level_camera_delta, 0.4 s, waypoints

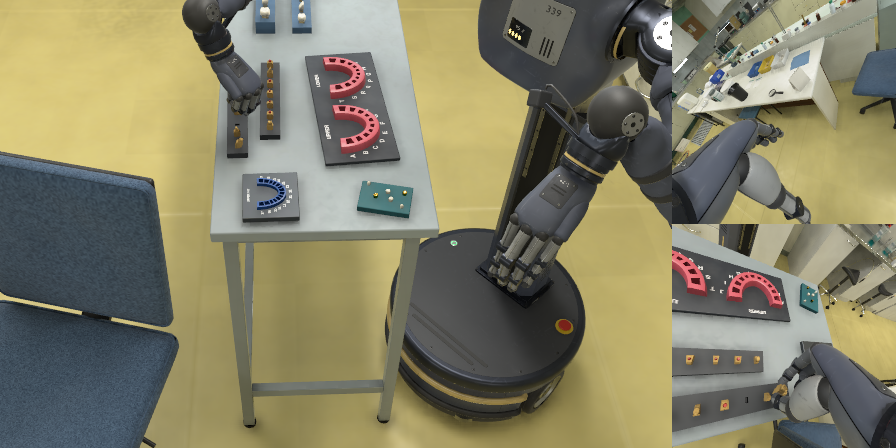R -163 1087 1272, -17 98 11, 84 20 -50, 3, tips 16 34 124, 16 60 125, 7 44 68, -10 42 61, -22 40 55. L 287 844 702, 0 100 0, 73 0 69, 96, tips 15 12 123, 21 -106 124, 4 -106 125, -13 -107 122, -28 -104 102. Base. Camera 1178, 2 75 66, 100 -3 0

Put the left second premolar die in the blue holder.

R533490427506555508497t500503499i500497499m500500500r500500500l500500500 L500500499 B500500500
